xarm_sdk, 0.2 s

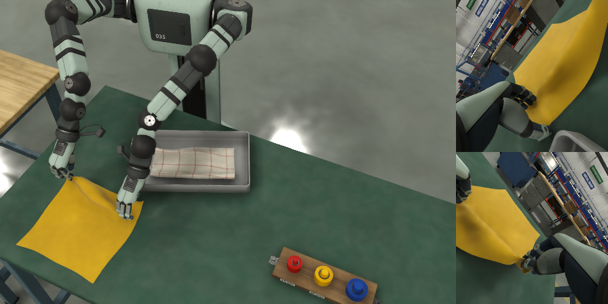R 674 -150 72, 6 -1 -100, 98 -18 7, 0, tips 13 34 105, 18 43 106, 3 39 105, -11 38 102. L 702 37 13, 3 -2 -100, -98 19 -4, 52, tips 12 -2 105, 17 -66 106, 4 -67 106, -10 -66 102. Base. Camera 1354 482 1159, -62 -14 -77, -23 97 0
right.set_servo_cartesian([674.1, -150.3, 71.7, 176.3, 0.1, 79.9])
right.set_gripper_position(0)
right.move_thumb(13.2, 34.0, 105.1)
right.move_index(18.0, 43.0, 105.8)
right.move_middle(3.0, 39.3, 105.3)
right.move_ring(-10.7, 38.0, 102.4)
left.set_servo_cartesian([701.7, 36.8, 12.7, -177.9, -0.5, -100.7])
left.set_gripper_position(545)
left.move_thumb(12.2, -2.3, 104.6)
left.move_index(17.4, -66.4, 105.5)
left.move_middle(3.8, -66.7, 105.8)
left.move_ring(-10.2, -66.4, 102.2)
base.move(0.0, 0.0, 0.0)

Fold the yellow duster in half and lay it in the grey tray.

right.set_servo_cartesian([674.8, -150.3, 71.2, 176.3, 0.1, 79.9])
right.set_gripper_position(5)
right.move_thumb(19.7, 76.1, 75.8)
right.move_index(14.6, 15.8, 89.7)
right.move_middle(4.4, 27.0, 96.8)
right.move_ring(-10.7, 37.9, 102.4)
left.set_servo_cartesian([705.2, 36.7, 7.9, -177.5, -0.4, -100.8])
left.set_gripper_position(321)
left.move_thumb(12.6, -13.6, 104.7)
left.move_index(17.4, -55.4, 105.5)
left.move_middle(3.8, -55.7, 105.8)
left.move_ring(-10.2, -56.4, 102.2)
base.move(0.2, 0.0, 0.0)
